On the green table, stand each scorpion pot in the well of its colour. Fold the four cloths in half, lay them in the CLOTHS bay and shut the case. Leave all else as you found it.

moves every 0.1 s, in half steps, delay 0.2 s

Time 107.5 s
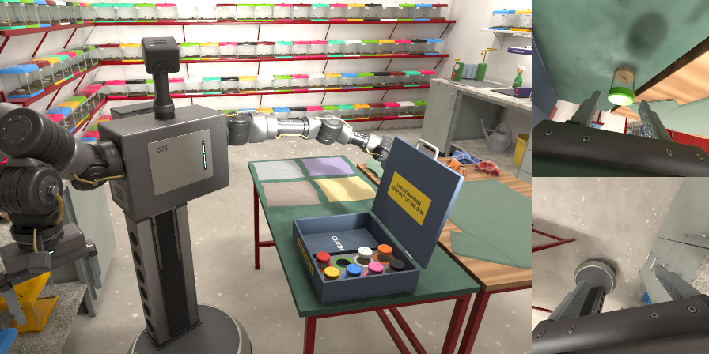C525 R411615365500600500427500431110e359535400 L641684550525579444591500542063e560607589

L508526483
L506520485
L502512492
hold
hold
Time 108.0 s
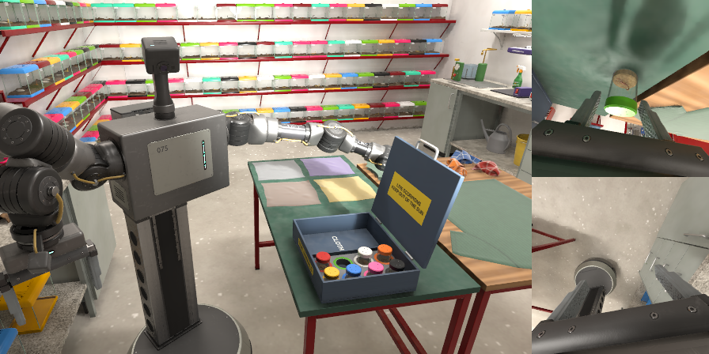C525 R411615365500600500427500431110e359535400 L643690545525579444591501542063e562612582

hold
hold
L502500500500500500460
L500500500498500500460
L500500500500500500460
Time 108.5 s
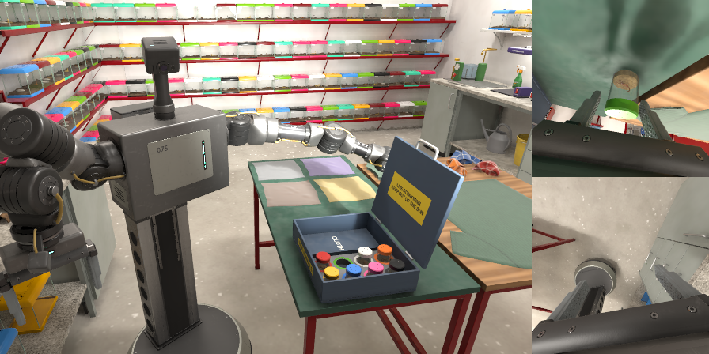C525 R411615365500600500427500431110e359535400 L643691545526579444591500542063e562612582

L500500500500500500460
L500500500500500500490
L498500500500500500490
L498500500500500500490
hold
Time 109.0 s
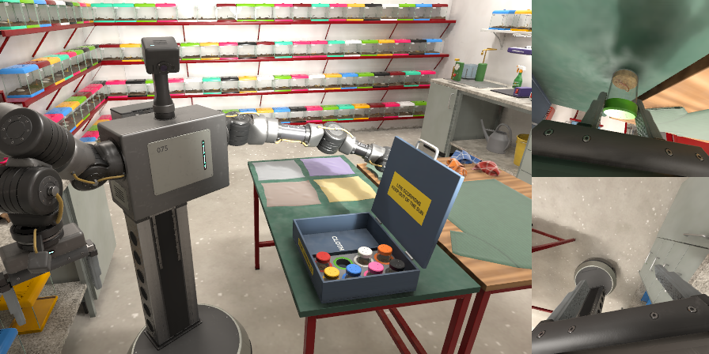C525 R411615365500600500427500431110e359535400 L643691545526579444591500542045e561612582

hold
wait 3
L501490502
L501482504
L498470508
L493464513
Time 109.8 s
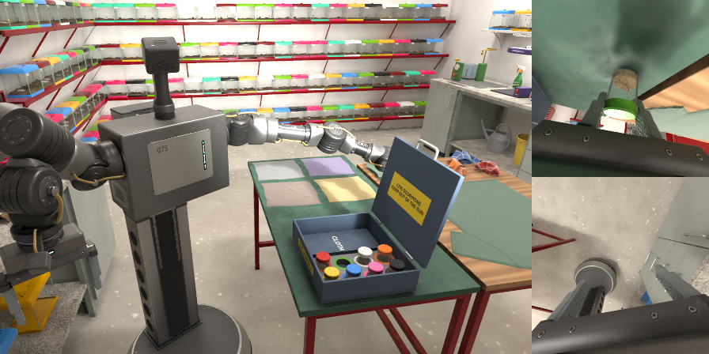C525 R411615365500600500427500431110e359535400 L643689546526579444591500542045e561611583

L484460525
L476460539500498500500
L472460549
L469460552500498500500
L466462554500498500500
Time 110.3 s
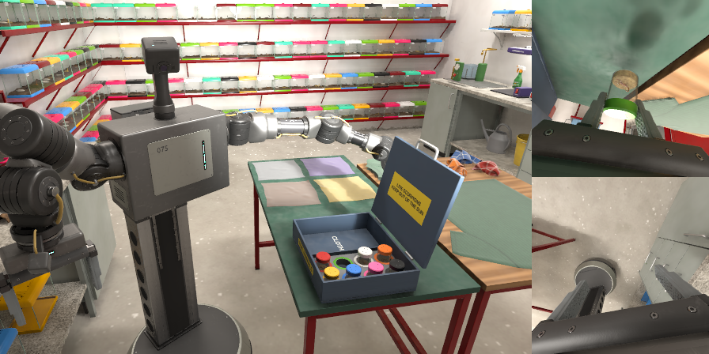C525 R411615365500600500427500431110e359535400 L639680553527579445590500543045e558604596

L467462552
L463462551500498500500
L456462547
L443466540500496500500
L431468531500496500500
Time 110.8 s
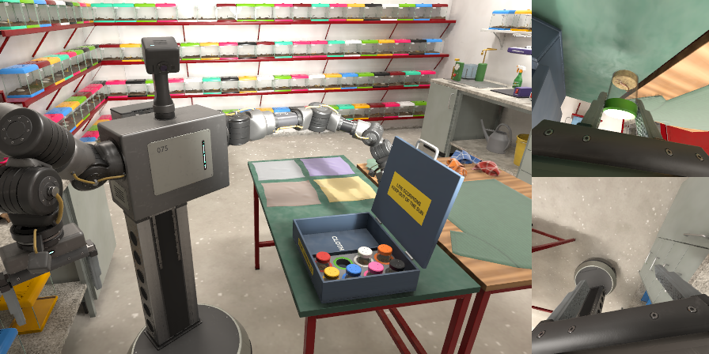C525 R411615365500600500427500431110e359535400 L630671566528579445589499545045e549598614

L419474520500496500500
L412478507498496501500e430508567
L406482496498494501500
L409486486498492501500
L417488470500490502500
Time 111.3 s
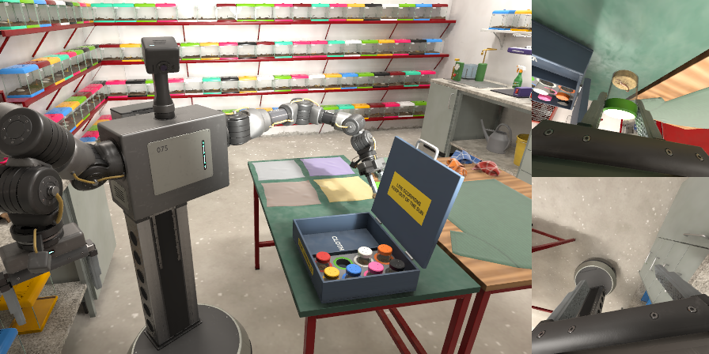C525 R411615365500600500427500431110e359535400 L610664570531579446587499549045e532599632

L426488449500488500500
L443492429500488500500
L460498418500486500500e520506484
L474500411500486502500
L479500408500484502500
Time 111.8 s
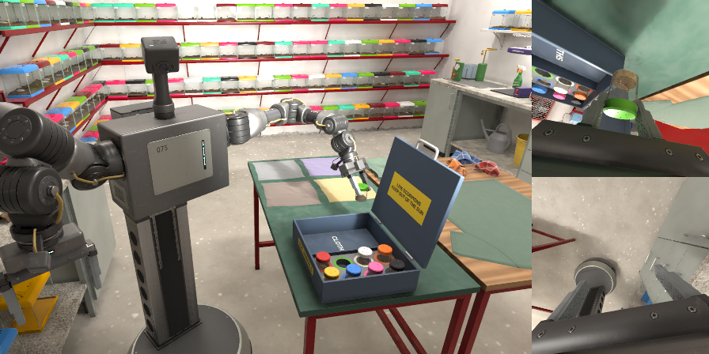C525 R411615365500600500427500431110e359535400 L593662556537579450581499558045e527600636

R500500500 L479500408500484500500
L477500406500484500500
L477498408500484500500
L477500408500482500500
L476500412500480500500
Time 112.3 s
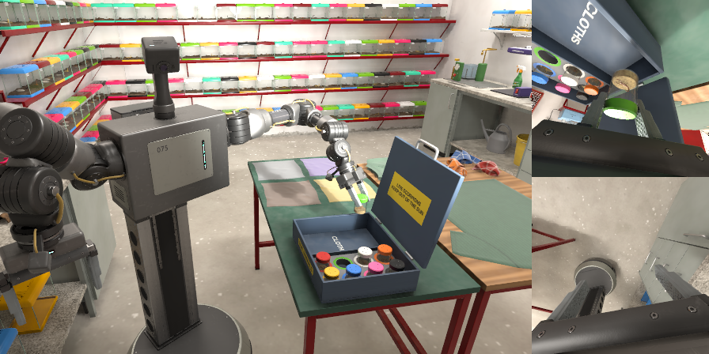C525 R411615365500600500427500431110e359535400 L588662533543579456572500569045e542597623

L472500411500476500500
L465500413500472500500
L462502417500470500500e570472346
L460502420500466500500e560458319
L459502422500464500500e543440296
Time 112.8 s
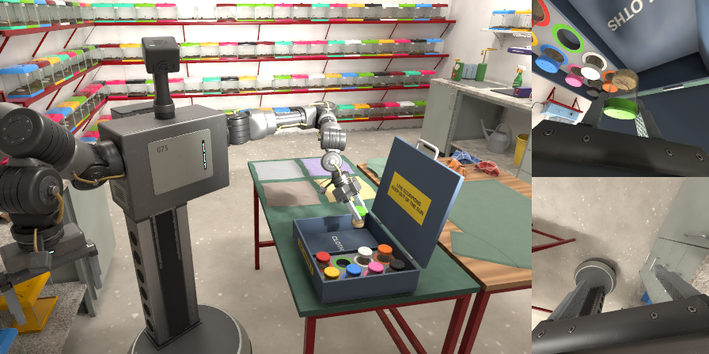C525 R411615365500600500427500431110e359535400 L580663512551579465556500583045e559594594

L456500426502462500500e520428283
L459502432502462500500e492424286
L462510437502464499500e472440300
L465526448502470499500e460462332
L475540465500480500500e465488380
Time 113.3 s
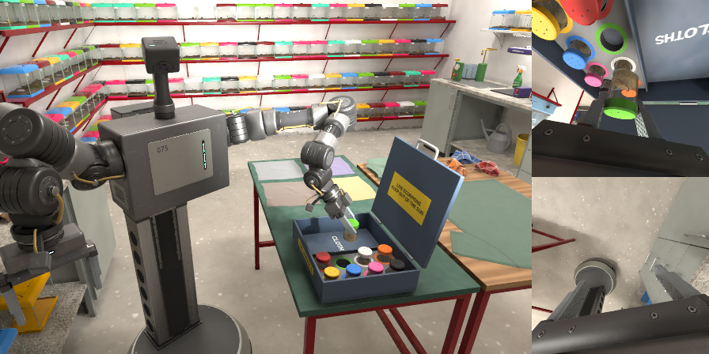C525 R411615365500600500427500431110e359535400 L570664493559579482529500596045e563578544

L489550485500488500500e478502429
L497554497e488510458
L500550500e495520476
L500538500e502522492
L498526500
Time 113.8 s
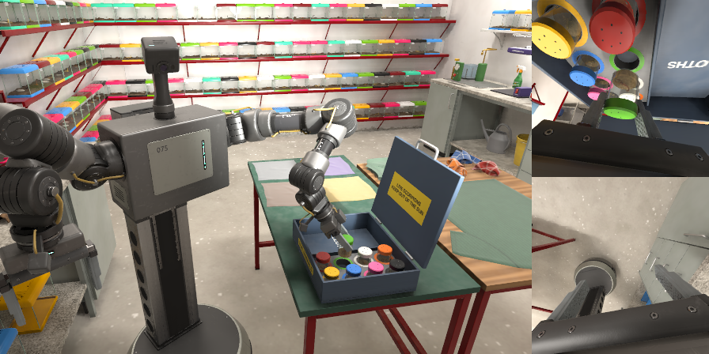C525 R411615365500600500427500431110e359535400 L567675489561578489519499598045e557578524

L500514500
hold
L500500502
hold
hold
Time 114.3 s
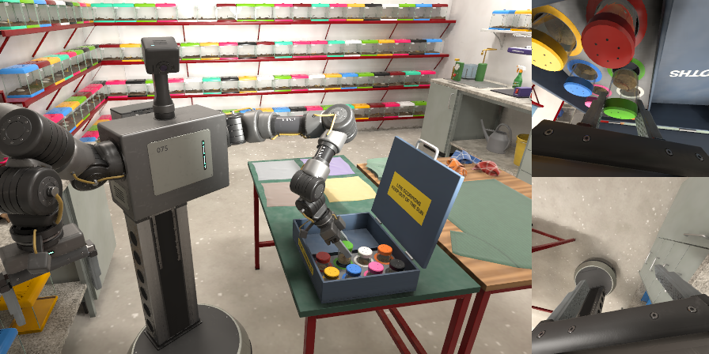C525 R411615365500600500427500431110e359535400 L567679489561578489519499598045e557582524

L500502500
L498506500498500501500
L498512500
L498512501
L500512500
L500510500
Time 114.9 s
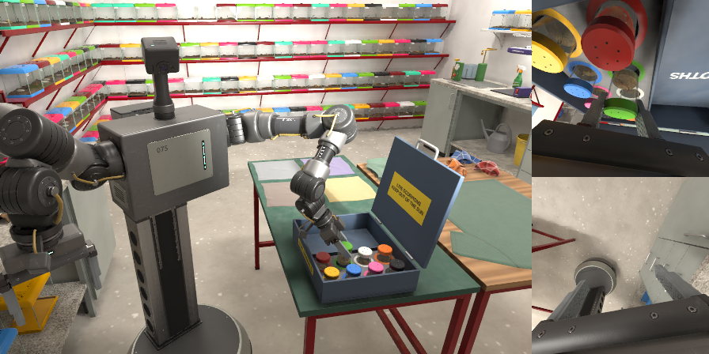C525 R411615365500600500427500431110e359535400 L567681489560579488519501598045e558583524

L500512500
L500512500
L500512500
L500512500
L500512500
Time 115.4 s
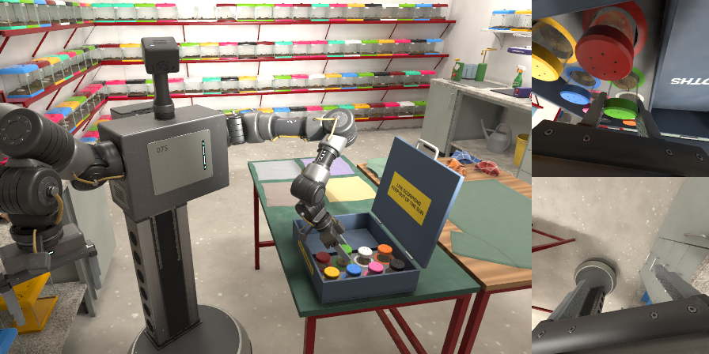C525 R411615365500600500427500431110e359535400 L567684488560579488519501598045e558586524

L498512500
L498512500
L500512500
L500510500
L500506502
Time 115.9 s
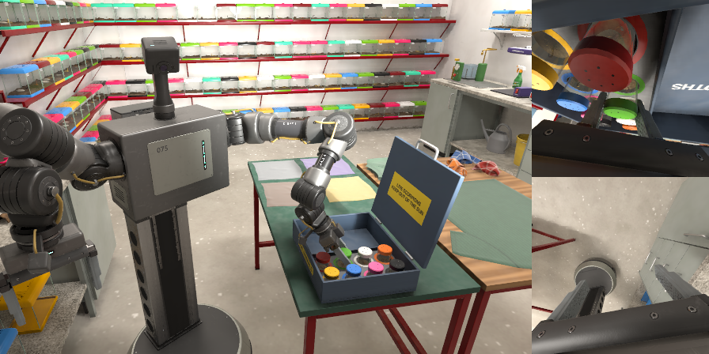C525 R411615365500600500427500431110e359535400 L567687488561579488519500598045e558588523

L500500500
hold
L500500500
hold
hold
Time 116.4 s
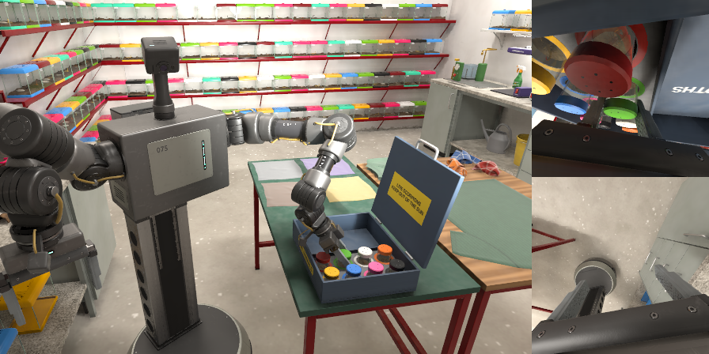C525 R411615365500600500427500431110e359535400 L567688488560579488519501598045e558589523

hold
L500500500500500500510
L500500500500500500509
hold
hold
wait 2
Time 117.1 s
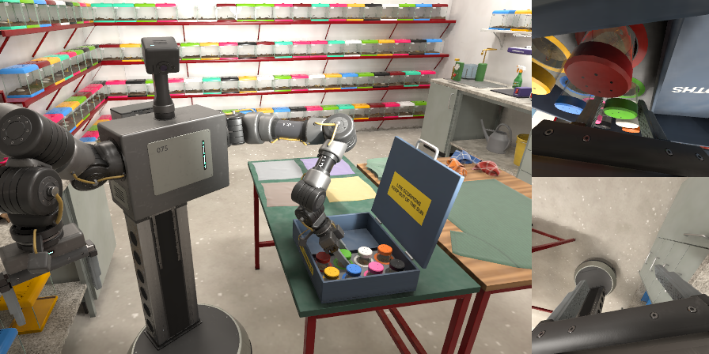C525 R411615365500600500427500431110e359535400 L567688488561579488519501598054e558589523

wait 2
L500488502
L498474501
L496454499
L494440499502502500500
L492434500506514501500
L487440503510526502500
L486452505513532505500
